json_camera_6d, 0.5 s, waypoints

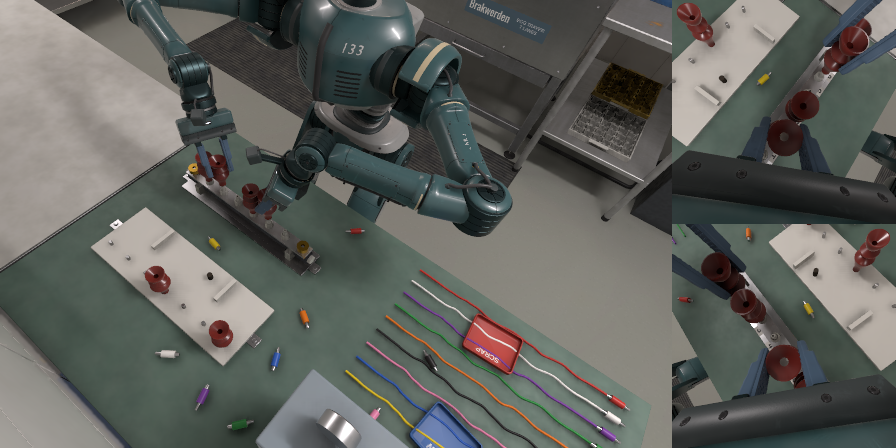R -260 -124 901, 16 87 48, -88 34 -33, 36. L -152 -50 863, -56 38 74, 21 -79 57, 36. Base. Camera 834, 9 -57 -82
{"right": {"position": [-0.260, -0.124, 0.901], "rotation": [0.446, 0.368, -0.816, -0.881, 0.339, -0.329], "gripper": 0.036}, "left": {"position": [-0.152, -0.050, 0.863], "rotation": [-0.802, -0.474, -0.362, 0.212, -0.794, 0.570], "gripper": 0.036}, "base": [0.000, 0.000, 0.000]}

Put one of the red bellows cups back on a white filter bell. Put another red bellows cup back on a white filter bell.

{"right": {"position": [-0.260, -0.116, 0.913], "rotation": [0.446, 0.367, -0.816, -0.881, 0.339, -0.329], "gripper": 0.000}, "left": {"position": [-0.154, -0.042, 0.875], "rotation": [-0.802, -0.471, -0.366, 0.212, -0.799, 0.563], "gripper": 0.000}, "base": [0.000, 0.000, 0.000]}
